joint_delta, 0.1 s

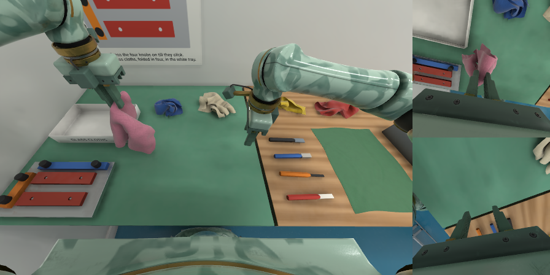R joints 93 38 -81 119 127 -118 40, 424 -133 941, -1 1 -100, 98 -17 -1, 50. L joints 111 53 -86 110 144 -124 101, 467 252 1033, 0 1 -100, -1 -100 -1, 13. Torso joints 268. Base. Head 0 55. Camera 168 0 1292, 57 0 -82, 0 -100 0

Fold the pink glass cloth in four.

L490492513531502506532498 B500500500 E499500
